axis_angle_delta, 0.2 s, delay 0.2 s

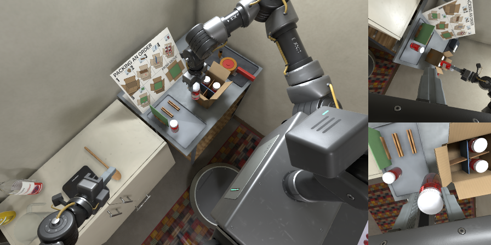R 504 -212 295, 0 1 -100, -3 -100 -1, 41. L 470 277 417, 29 -71 -64, 24 -59 77, 0. Base. Camera 231 168 1036, 24 -26 -93, -77 -63 -2

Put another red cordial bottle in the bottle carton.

right position: 3.2 -9.7 -0.8; rotation: -0.86 -0.43 -0.27 0.2; gripper: 3.4
left position: 0.0 0.0 0.0
base: 0.0 0.0 0.0
